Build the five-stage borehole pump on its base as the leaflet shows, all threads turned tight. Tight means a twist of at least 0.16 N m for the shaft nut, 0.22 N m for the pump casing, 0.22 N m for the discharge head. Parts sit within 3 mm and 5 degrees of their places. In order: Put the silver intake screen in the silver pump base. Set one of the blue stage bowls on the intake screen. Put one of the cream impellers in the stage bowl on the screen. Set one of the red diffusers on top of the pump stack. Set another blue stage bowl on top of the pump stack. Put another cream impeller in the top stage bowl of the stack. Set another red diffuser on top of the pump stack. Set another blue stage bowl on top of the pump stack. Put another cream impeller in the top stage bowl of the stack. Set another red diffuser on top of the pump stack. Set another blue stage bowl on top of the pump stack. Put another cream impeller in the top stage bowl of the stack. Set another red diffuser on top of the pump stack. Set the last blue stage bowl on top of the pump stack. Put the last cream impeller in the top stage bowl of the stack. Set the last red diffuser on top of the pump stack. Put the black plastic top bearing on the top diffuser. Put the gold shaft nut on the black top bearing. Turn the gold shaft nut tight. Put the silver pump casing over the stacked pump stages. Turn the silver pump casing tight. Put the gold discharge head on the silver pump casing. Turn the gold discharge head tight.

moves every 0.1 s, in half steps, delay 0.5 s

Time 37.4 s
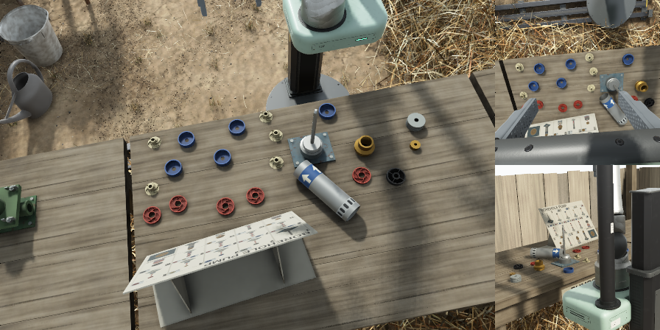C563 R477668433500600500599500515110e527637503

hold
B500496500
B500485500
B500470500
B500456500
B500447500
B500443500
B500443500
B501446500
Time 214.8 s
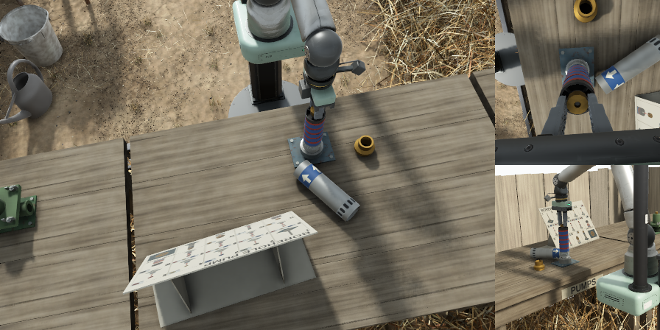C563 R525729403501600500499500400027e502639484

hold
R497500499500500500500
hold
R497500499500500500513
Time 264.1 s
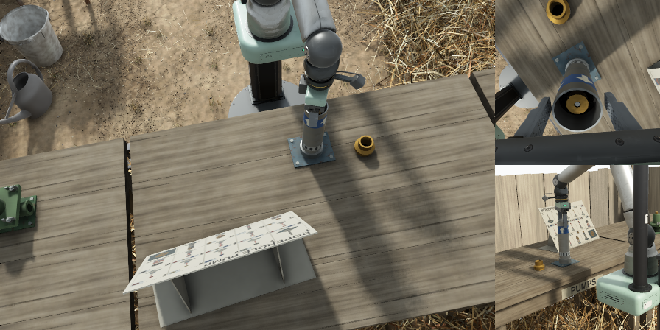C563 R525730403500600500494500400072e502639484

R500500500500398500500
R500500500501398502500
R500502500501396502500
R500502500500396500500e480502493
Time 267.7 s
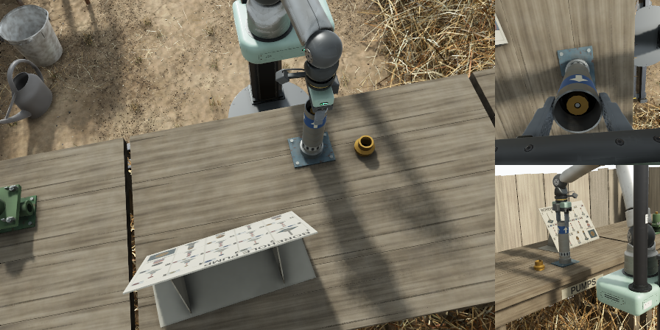C563 R525730403500600500508500600058e491641481

R499500498498600501500
R499500498498600501500
R499500498498600501500
R499500498498602501500
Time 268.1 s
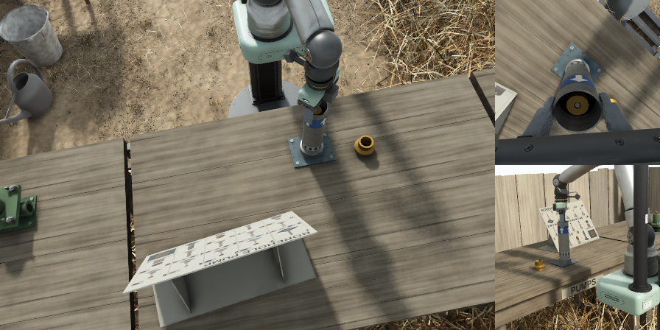C563 R525730403500600500574500567058e494640482

R499500498498600501500
R499500498498600501500
R499500498500600500500
R497500499500600500500
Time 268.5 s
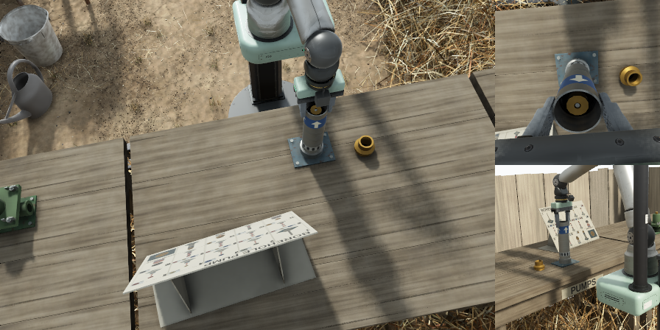C563 R525730403500600500600500497058e497639483

R497500499500600500500
R497500499500596500500
R497500499500592500500
R497500499500586500500
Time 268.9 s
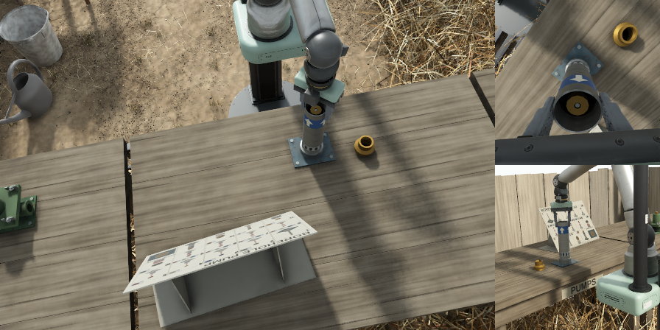C563 R525730403500600500571500429058e500639484

R497500499500578500500e500500500
R497500499500570500500
R497500499500562500500
R499500498500558500500
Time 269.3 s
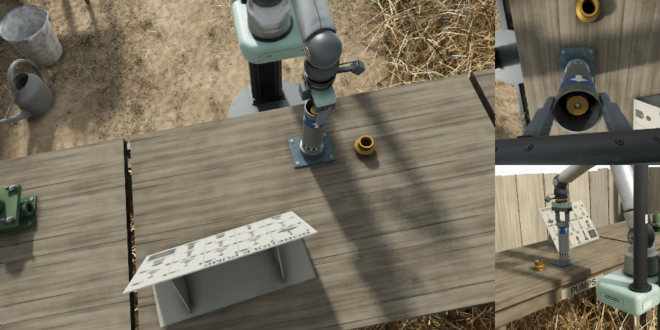C563 R525730403500600500506500400058e503639484

R499500498501548502500
R500500500500528500500
R499500498
hold
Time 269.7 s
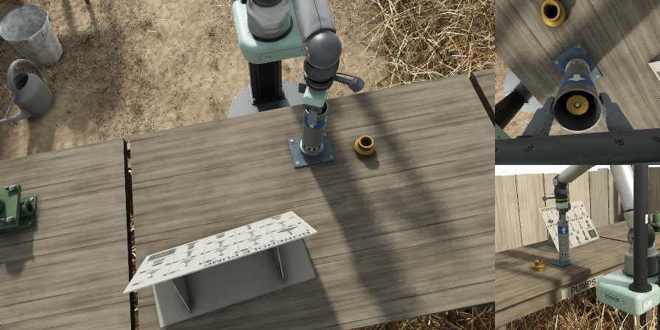C563 R525730403500600500456500410059e503639484

R499500498500508500500
hold
R499500498500508500520
hold
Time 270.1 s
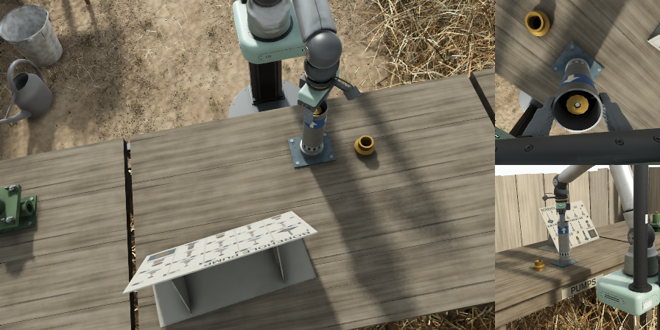C563 R525730403500600500440500420058e504639485

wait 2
R501498502
R501488502500500500500
R503472501500498500500
R508448499500488500500
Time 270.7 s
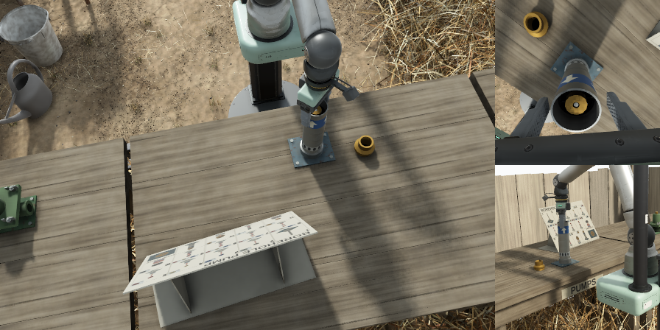C563 R525730402500600500438500422078e504639484

R516434496500474500486
R528442495500454500500
R540464492500436500500
R550492490500422500500
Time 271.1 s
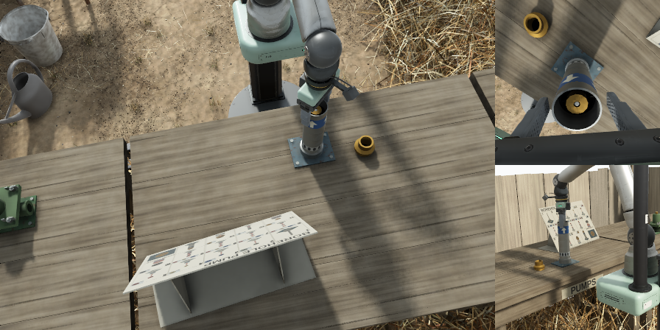C563 R525728403500600500437500422078e504639486

R554514490500410500500
R556532489500406500500
R556542489500406500500
R557550491500408500500
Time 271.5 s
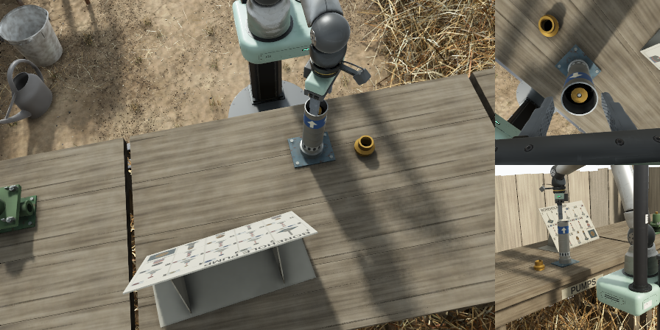C563 R530716402500600500460500408064e504638486

R556556494500408500500
R553564497500408500500e504524457
R548570501500408500500
R538576508500408500500
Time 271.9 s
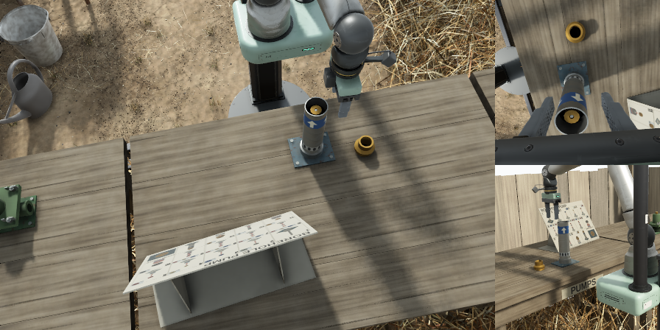C563 R541720400500600500526500403064e507641479

R530584514500410500500
R524586511500410500500
R525582507500410500500
R523578503500416500500
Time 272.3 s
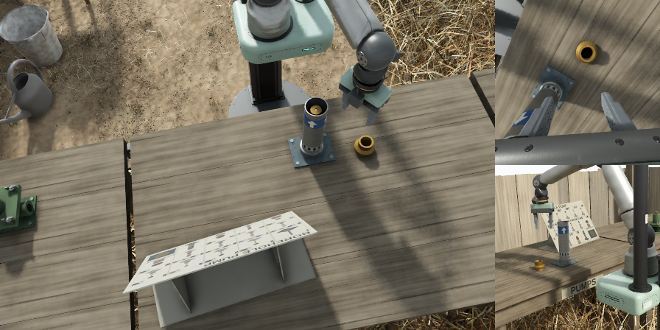C563 R554733398500600500582500443064e509647470

R519572503499428498500e494536455
R512554502502452499500
R506534500500476500500
R504516500500490500500
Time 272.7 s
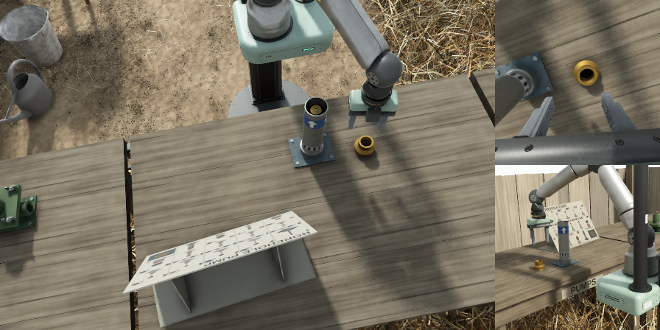C563 R560751401499600500600501509064e509653462

hold
hold
hold
R500518500
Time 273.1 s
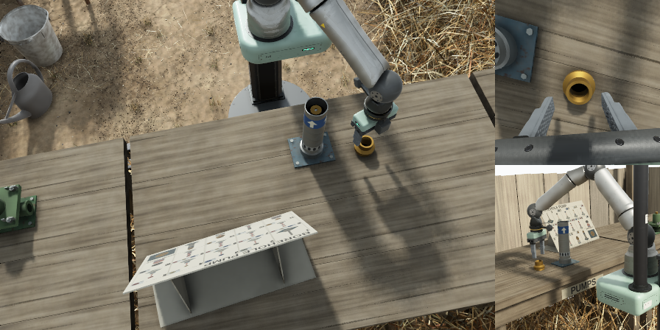C563 R564765401500600501585500553064e509659454

R498538501
R499540503
R501528502
R500514500
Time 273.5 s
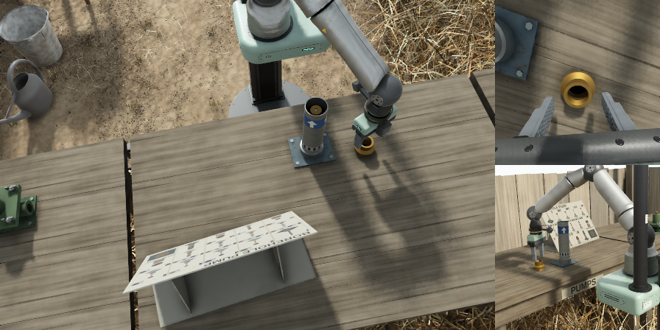C563 R564766401500600500584500555064e509659454

hold
hold
hold
R500500500500500500461
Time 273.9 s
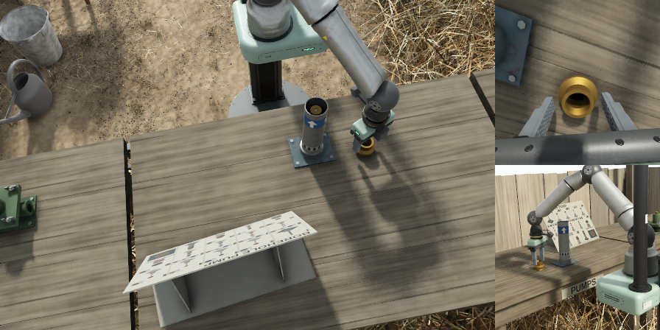C563 R564774402500600501584500555064e510662451

hold
hold
hold
R500494500
R500482500500498500500
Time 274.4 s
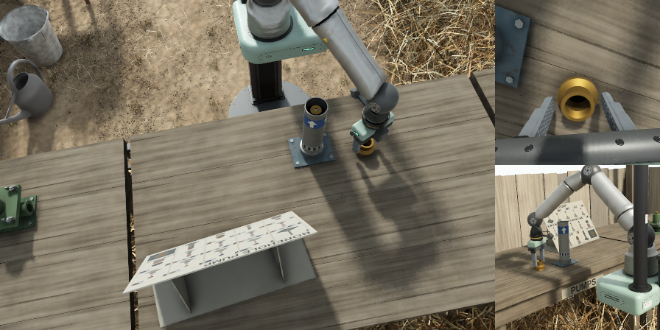C563 R564774401500600500584500555064e510662451

R496460500499488498500
R489434500499472498500
R483414501500452500500
R478408500500434500500
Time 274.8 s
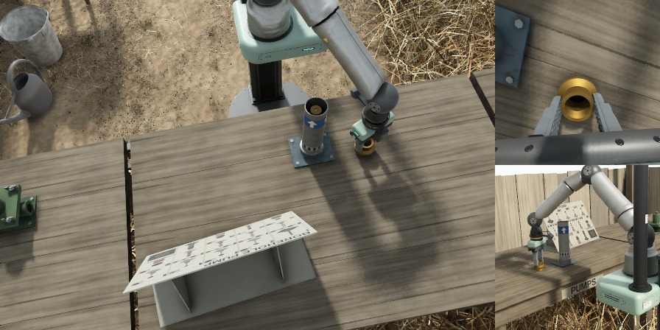C563 R564774401500600501584500555041e510662451

R476410499500424500500
R473410498500422500500e455480523
R474410500500420500500e457482522
R472408501500422500500e463482524
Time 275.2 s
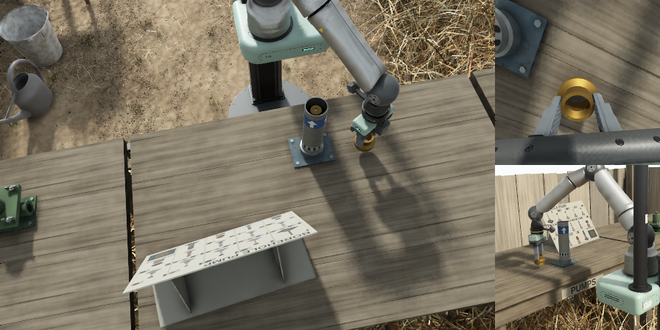C563 R562761402500600500570500571041e505657456

R472406501498424501500e465482525
R470406500500424500500e469486524
R465408499500424500500e469488524
R457414501500422500500
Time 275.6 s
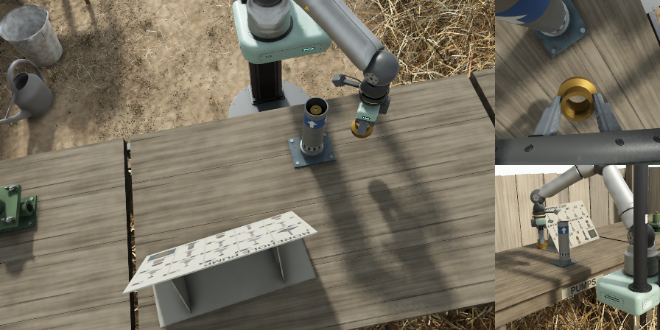C563 R556742402500600500519500598041e496652461

R442432502500420500500
R429454502500418500500
R424478504500424500500
R424500504500432500500
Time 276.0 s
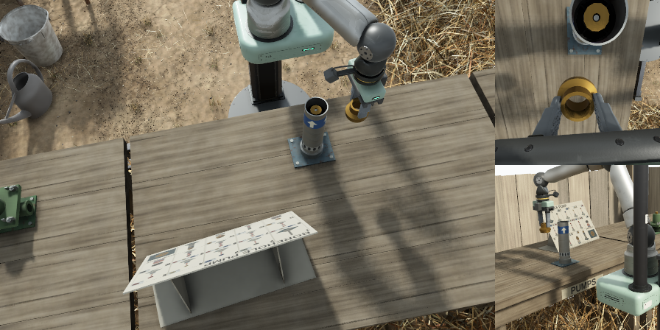C563 R549721402500600500462500592041e488649467

R438514502500448500500e449508508
R460516502500468500500
R481512501500484500500
hold
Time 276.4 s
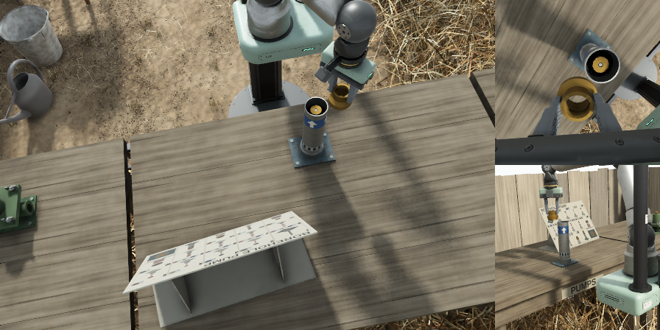C563 R535711402500600500416500555041e478647473

hold
hold
R500506500
R500512500
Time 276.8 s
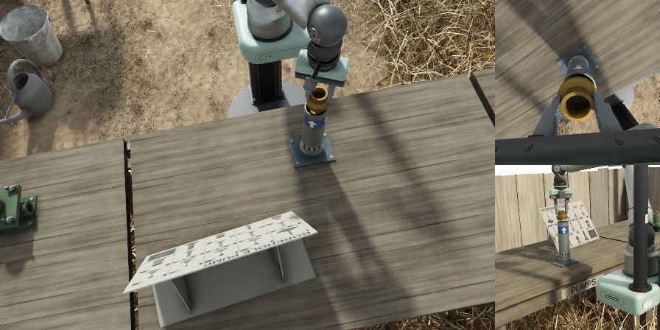C563 R525714403500600500405500530041e470648475

R500514500
R501512502
hold
R500502500
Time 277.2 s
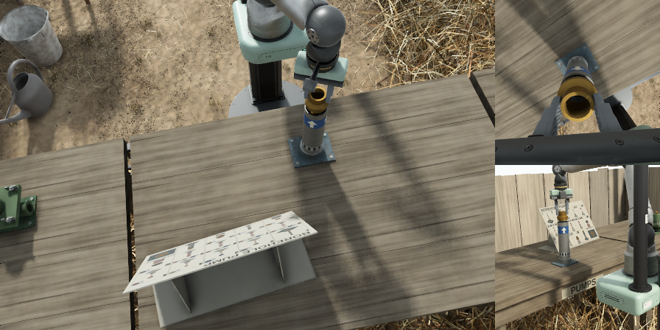C563 R525715403500600500405500530041e470648474

hold
hold
R500502500500544500500
R500502500500588500500
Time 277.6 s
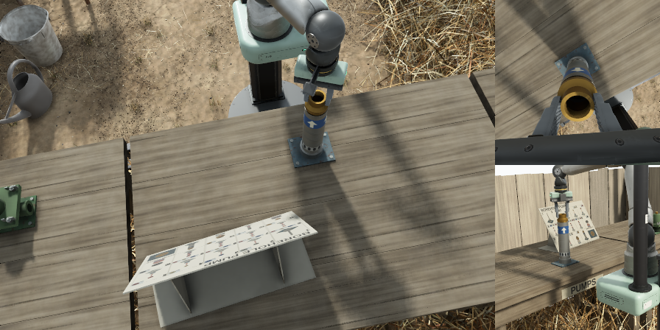C563 R525717403500600500405500530041e470649474

R500502500500604500500
R500502500500606500500
R500502500500606500500
R500502500500606500500e527488513
R500502500500606500500
R498502501500606500500
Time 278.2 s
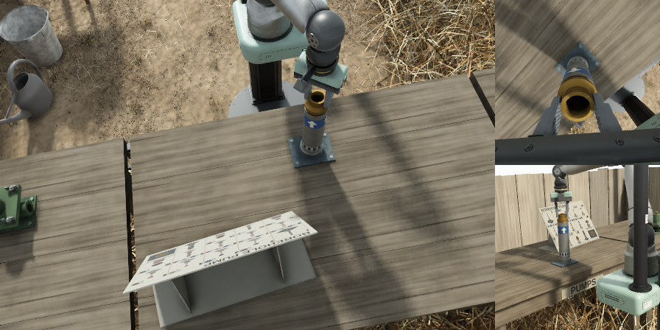C563 R525717403500600500425500566041e476645477

R500502500500604500500
R500502500500606500500
R500502500500606500500
R500502500500606500500
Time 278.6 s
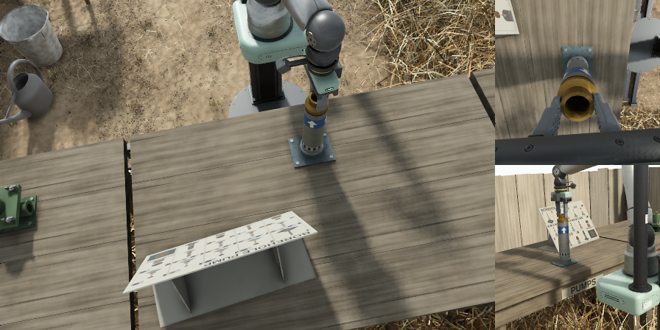C563 R525717403500600500496500600041e482642481

R500502500500604500500
R500502500500606500500e512498504
R500502500500606500500
R500502500500606500500
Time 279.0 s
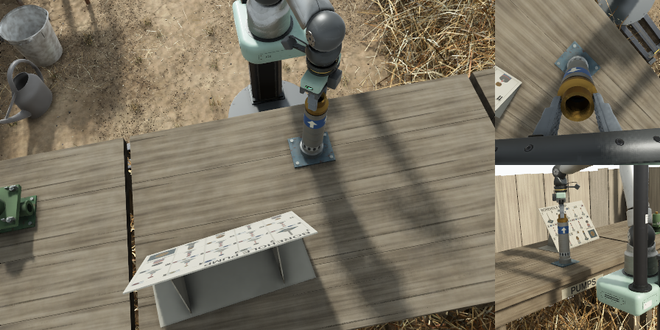C563 R525718403500600500569500572041e488640483

R500502500500606500500
R500502500500606500500
R500502500500606500500
R500502500500606500500
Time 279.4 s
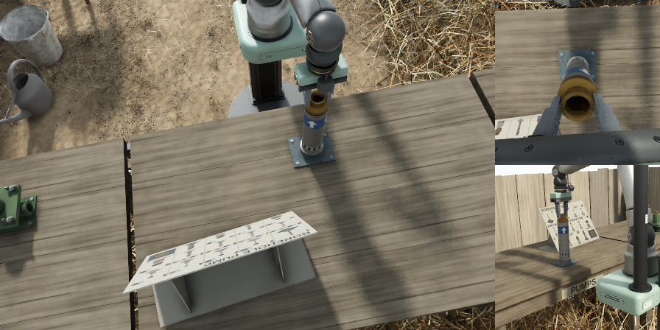C563 R525718403500600500600500501041e492639485

R500502500500606500500
R500502500500606500500e505500502
R500500500500606500500
R500500500500598500500
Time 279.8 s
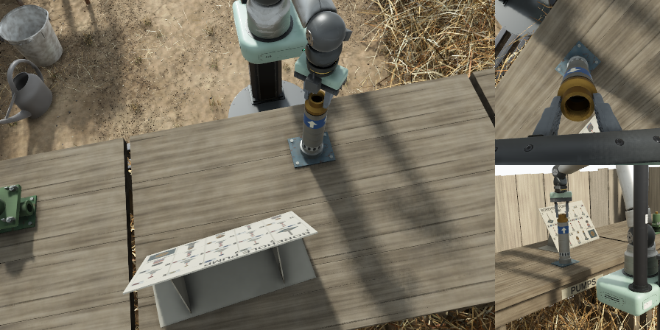C563 R525718403500600500570500429041e495638486

R500500500500560500500
R500500500500520500500
hold
hold
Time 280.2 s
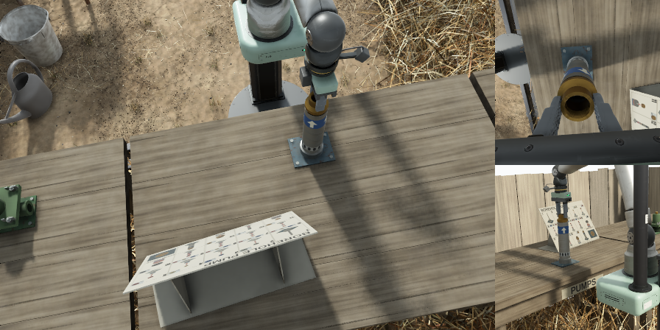C563 R525718403500600500497500400041e497638486

R500502500500500500512
hold
R500502500
hold
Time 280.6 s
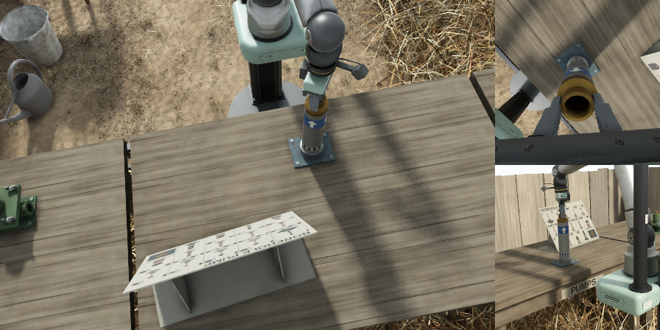C563 R525718403500600500461500408041e498638487

R500500500500476500500
R500500500500436500500
R500500500500408500500
R500500500500398500500
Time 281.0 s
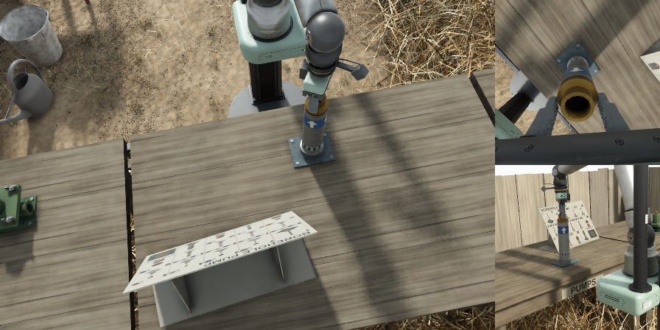C563 R525718403500600500461500408053e498638486

R500500500500396500500e485502495
R500500500500396500500
R500500500500396500500
R500498500500396500500
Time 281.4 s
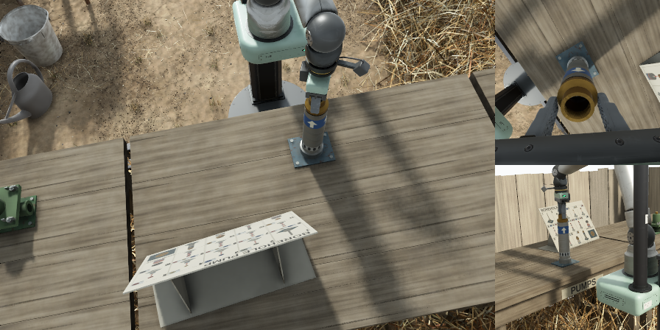C563 R525718403500600500492500400053e497638486

R500498500500396500500
R500500500500396500500
R500500500500398500500e481504491
R500500500500398500500
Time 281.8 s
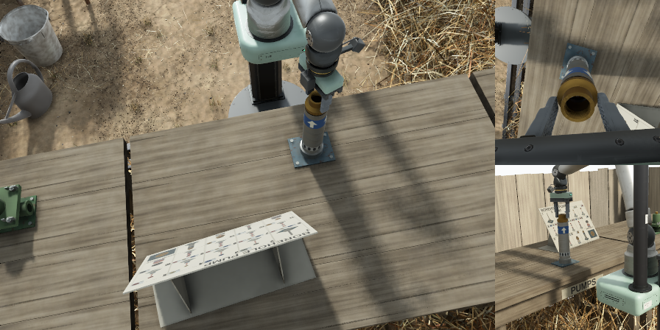C563 R525718403500600500565500424053e495639486

R498500501500396500500
R501500502501396502500
R499500498501398502500
R499500498502396499500e475508487
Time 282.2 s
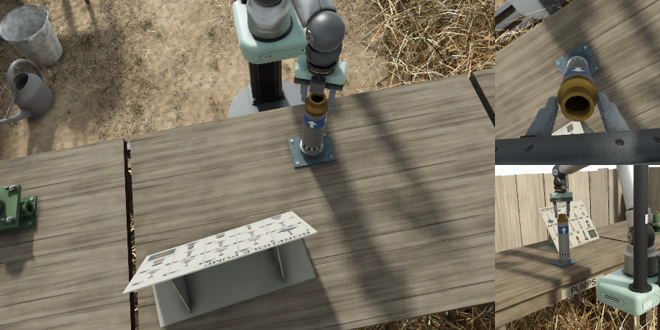C563 R525718403500600500600500492053e492639485

R500500500500396500500
R500500500500396500500
R503500501500398500500e473510487
R500500500500398500500
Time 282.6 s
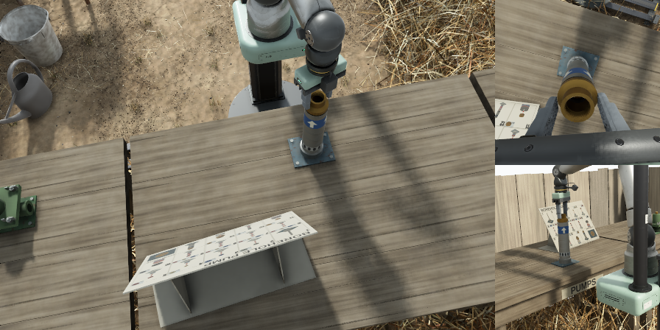C563 R525718403500600500576500565053e488640483

R498500501500396500500
R500500500500396500500
R500500500500398500500e463520479
R500500500500398500500
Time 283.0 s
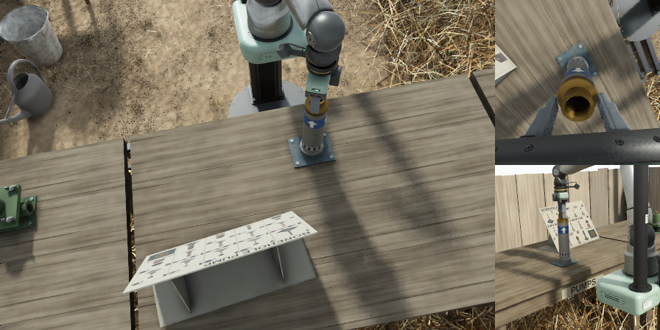C563 R525718403500600500508500600053e482642481

R500500500500420500500
R500500500500462500500
hold
hold
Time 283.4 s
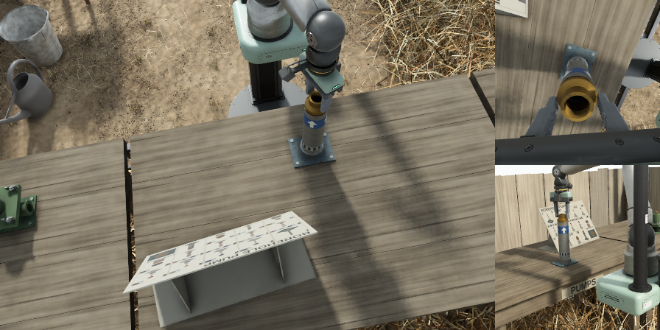C563 R525718403500600500435500576053e475645477

R500500500500500500472
hold
hold
hold
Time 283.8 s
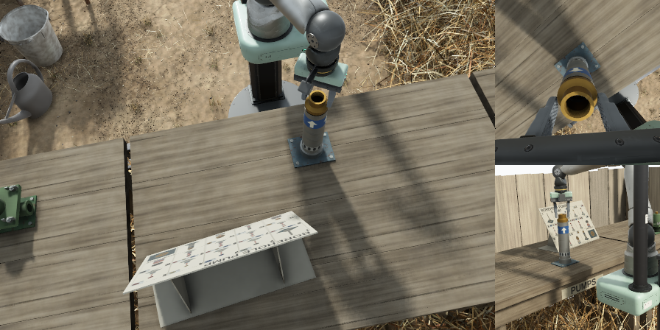C563 R525718403500600500408500539053e471647475

R500500500500508500500
R500500500500546500500
R500500500500586500500
R500500500500602500500
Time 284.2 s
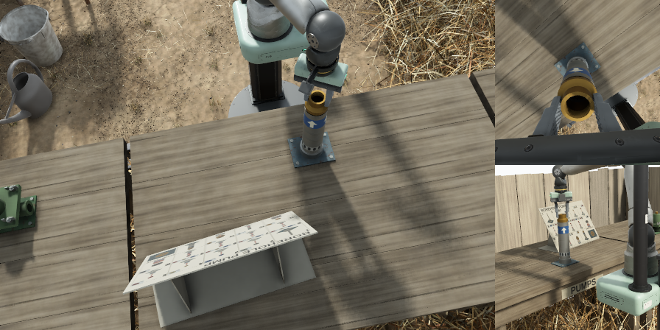C563 R525718403500600500408500539041e471647475

R500500500500604500500
R500500500500606500500e528488514
R500500500500606500500
R500500500500606500500
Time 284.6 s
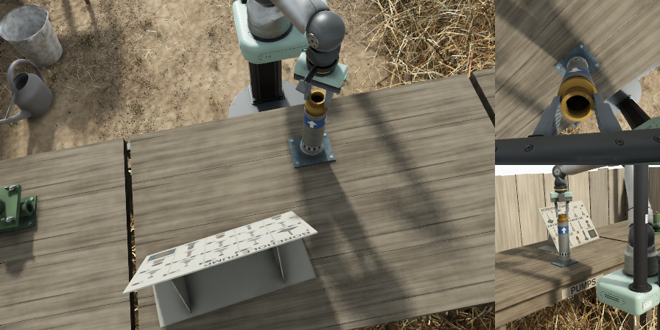C563 R525718403500600500420500560041e475645477

R500500500500606500500
R500500500500604500500
R500500500500604500500
R500500500500606500500
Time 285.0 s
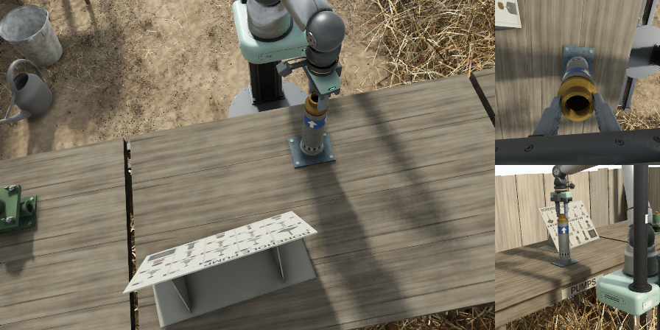C563 R525718403500600500487500599041e482642481

R500500500500606500500
R500500500500606500500e512496504
R500500500500606500500
R500500500500606500500
